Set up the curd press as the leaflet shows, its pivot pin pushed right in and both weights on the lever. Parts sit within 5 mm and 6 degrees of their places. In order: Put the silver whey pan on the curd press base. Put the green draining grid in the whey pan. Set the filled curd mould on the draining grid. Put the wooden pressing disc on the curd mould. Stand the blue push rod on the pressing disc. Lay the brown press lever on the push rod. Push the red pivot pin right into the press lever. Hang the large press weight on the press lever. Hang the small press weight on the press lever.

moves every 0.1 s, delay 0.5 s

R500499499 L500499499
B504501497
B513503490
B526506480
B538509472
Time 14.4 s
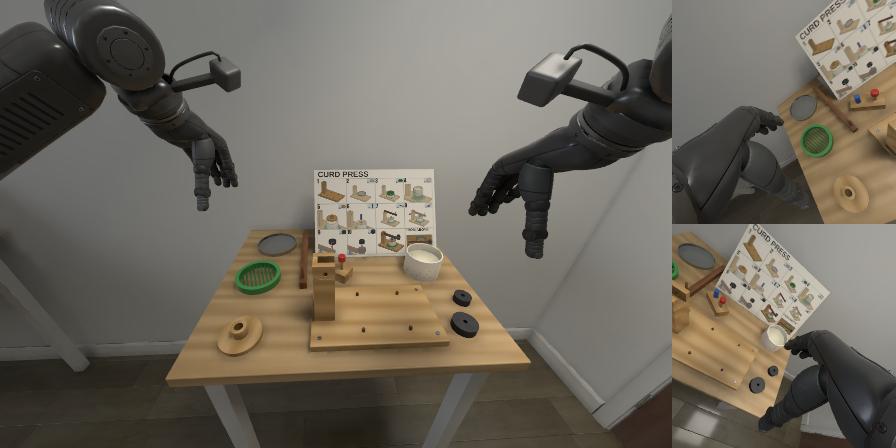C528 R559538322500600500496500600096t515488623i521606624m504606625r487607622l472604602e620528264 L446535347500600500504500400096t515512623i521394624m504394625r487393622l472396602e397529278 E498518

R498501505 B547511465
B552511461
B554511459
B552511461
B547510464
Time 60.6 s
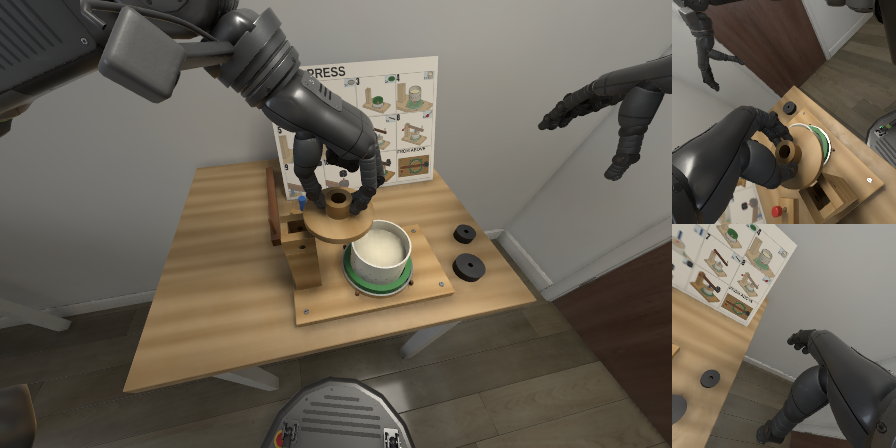C551 R592550331500600500493500600096t515478618i521615619m504615620r487616617l472613596e631536247 L504553303500600500400500498025t515473624i525432626m506433625r489457556l478459551e406523295 E504540

L504511502
L501503499t502488497i498509497m501503499
L499500499500500500500
L499499499
hold
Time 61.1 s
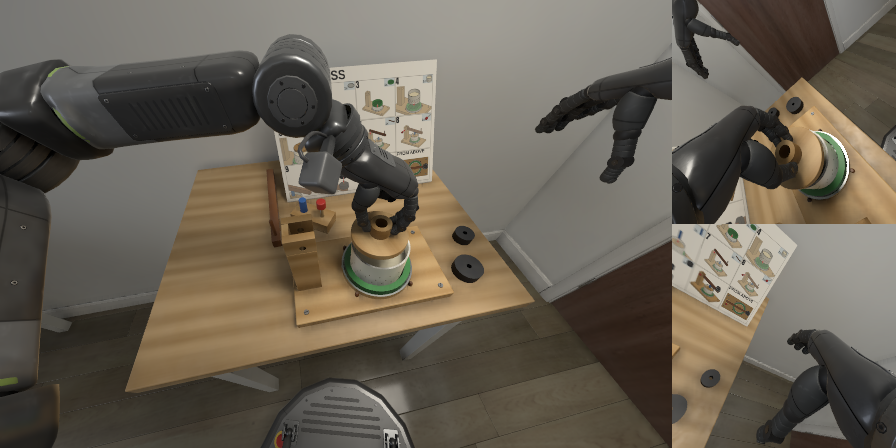C550 R592551331500600500493500600096t515478618i521615619m504615620r487616617l472613596e631537247 L517571308501600499400501491025t515473624i525432626m506433625r489457556l478459551e415529301 E504540

hold
hold
L498500499
L498503500501500501500
L498508500
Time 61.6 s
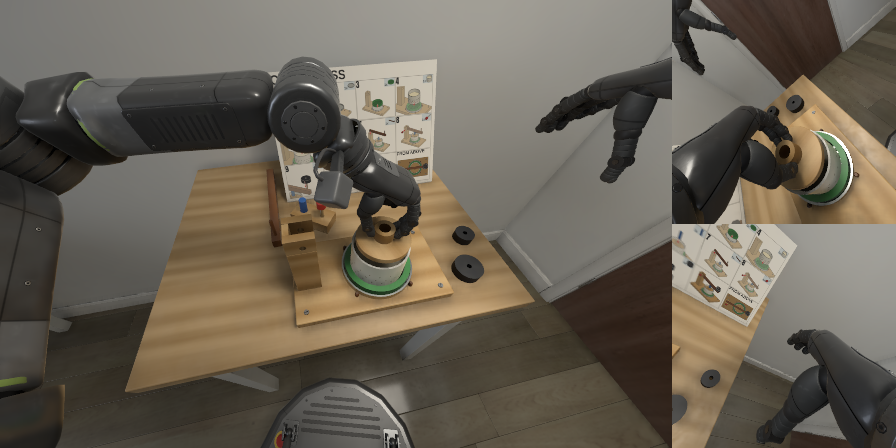C550 R592551331500600500493500600096t515478618i521615619m504615620r487616617l472613596e631536247 L518573309501600500401501490026t515473624i524432625m507433625r489457556l478459551e416529301 E504540

L499512499e501502501
L499515499t502486497i498510498m500504499
L499513499t502484496i498511497m500505498
L498511499t502482495i498512497m500506498
L499507499
hold
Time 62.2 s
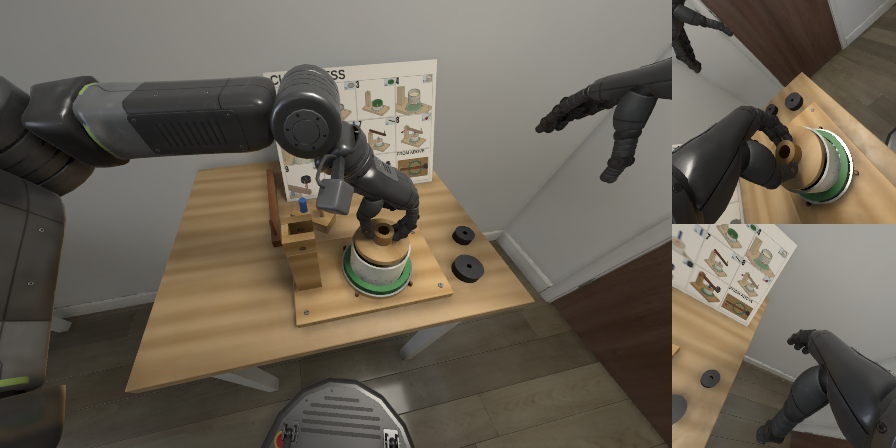C550 R592551331500600500493500600096t515478618i521615619m504615620r487616617l472613596e631537247 L518577309500600501400500490026t515473624i524432625m507433625r489457556l478459551e416530302 E504540

L499501499
hold
L499499499
hold
hold
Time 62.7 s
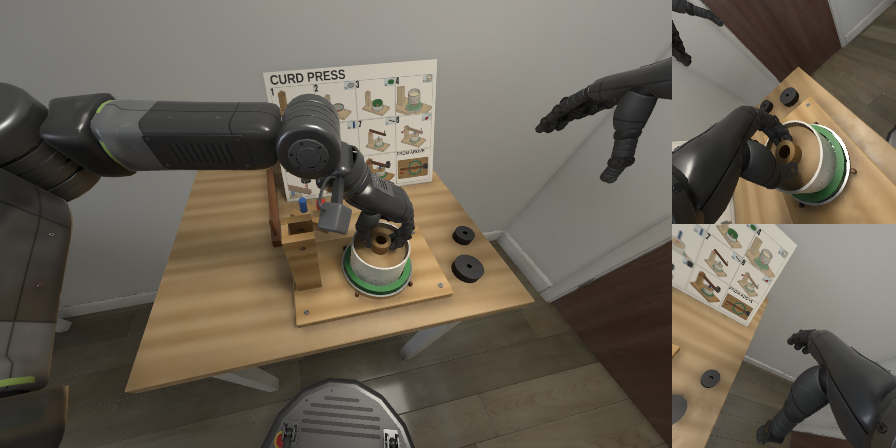C550 R592551331500600500493500600096t515478618i521615619m504615620r487616617l472613596e631537247 L518582309500600501400500490026t515473624i524432625m507433625r489457556l478459551e416532302 E504540

hold
hold
L498499499
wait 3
L499499499500499500500t502491498i499506498m500503499
Lt501500500i500501500m500501500
Lt500501500i500499500m500499500
Lt500501500i500498500m500498500
Lt500501500i500498500m500497500
Lt500502500i500497500m500497500
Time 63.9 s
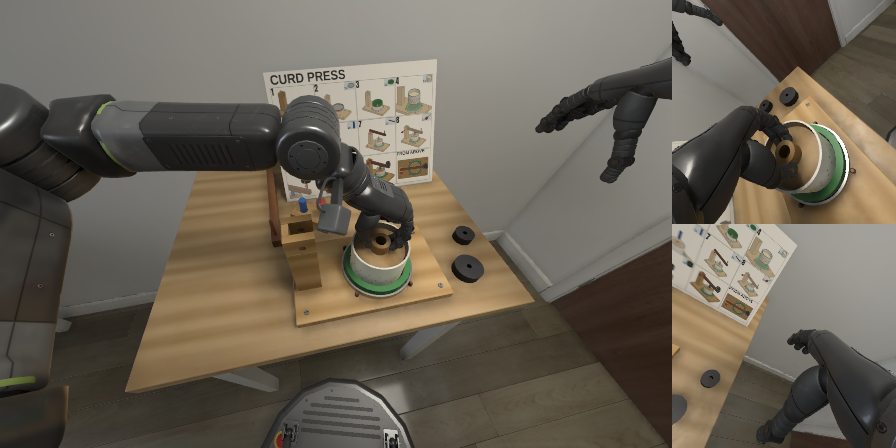C550 R592551331500600500493500600096t515478618i521615619m504615620r487616617l472613596e631537247 L518582309500600501401500490026t515473624i524432625m507433625r489457556l478459551e415532302 E504540

L499496499t500509500i500492500m500492500r500502504l500501503
L498491499t500511500i499491500m500491500r500501503
L496484501t500508500r500502507l501502506
L493480505500499500500t500496500i499505500m500503501r500502508l501502507
L485479513500496500500i500505500m500504501
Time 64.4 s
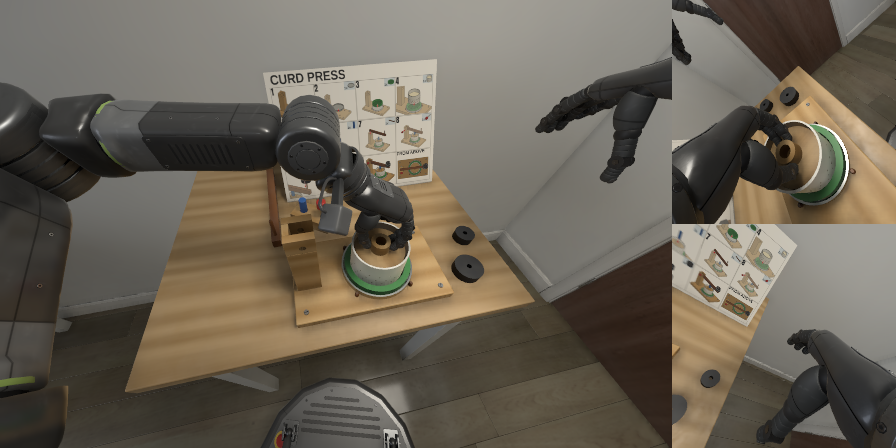C550 R592551331500600500493500600096t515478618i521615619m504615620r487616617l472613596e631537247 L518582309500600501401500489030t515475625i524430625m507431625r489457556l478459551e416532302 E504540

L476482520500493500500i500505500m500505500e482495491
L467489529500491500500t500497499m500501499e476500489
L461497535500489500500t501492498i500504499m499504498r500499499l501499499e473505488
L459503537500488500500t500498500i500501500m500501500r500499500l501499500e474507488
L459508537500488500500t500493499i500504499m500504500r500499498l501499499e476511489
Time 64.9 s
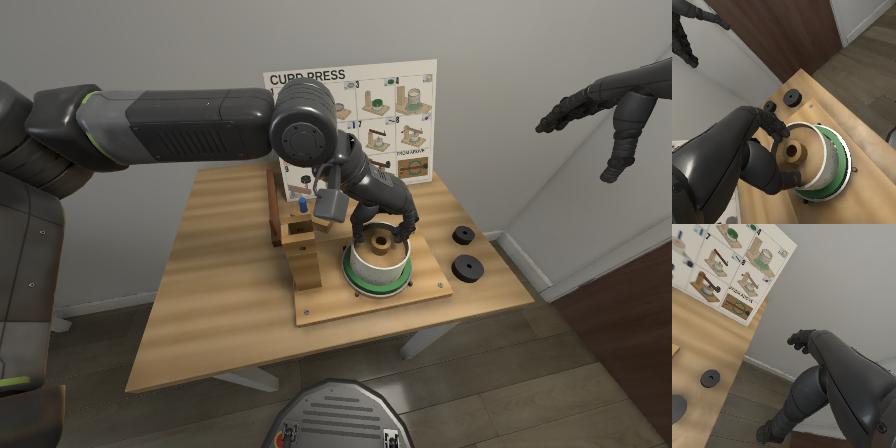C550 R592551331500600500493500600096t515478618i521615619m504615620r487616617l472613596e631537247 L516576311500600501401500488043t515482625i523424626m507424625r490460564l478461558e413530301 E504540

L460512537500488500500t501489498i499506499m500506499r500500497l500500497e479512490
L461516536500488500500t500504500i500500501m500500501r500501500l500501500e482513491
L465518531500489500500i500498501m500498501r500500501e485511492
L470517527500491500500t499510502r500500502l500500502
L479512519501494500500
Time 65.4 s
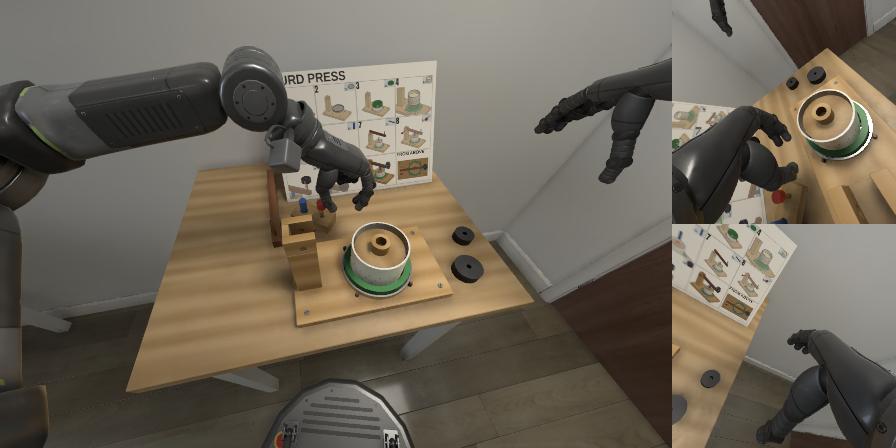C551 R592551331500600500493500600096t515478618i521615619m504615620r487616617l472613596e632537247 L498574327500600500405500470031t515474624i524428625m506428625r490459566l479461559e400532294 E504540

L486508511501496500500
L494503504
hold
hold
L499499499
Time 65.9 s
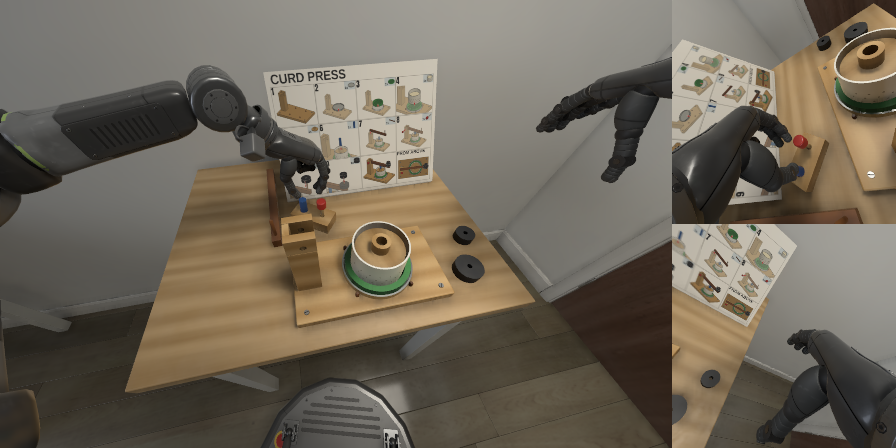C550 R592551331500600500493500600096t515478618i521615619m504615620r487616617l472613596e632537247 L480582344500600500412500453033t515477624i523429626m506429625r490460566l478461559e393538290 E504540

hold
L499501499
L500503499
L500508499
L500513499
L500516499t500493500i500506500m500505500
